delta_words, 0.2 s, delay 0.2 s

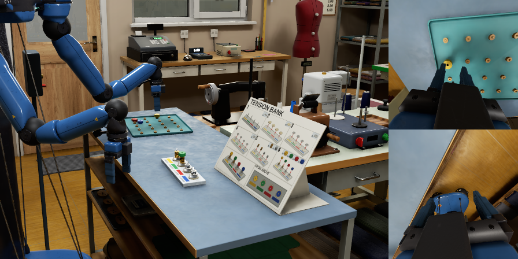R -249 605 1466, 0 100 0, -36 0 -93, 94. L -181 584 2312, 5 100 4, 5 3 -100, 37. Base. Camera 652, 0 29 96, 100 -1 0

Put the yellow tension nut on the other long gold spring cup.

R right 0 L left 4 down 7 away 17 tipnear 2 tipleft 2 B500500500
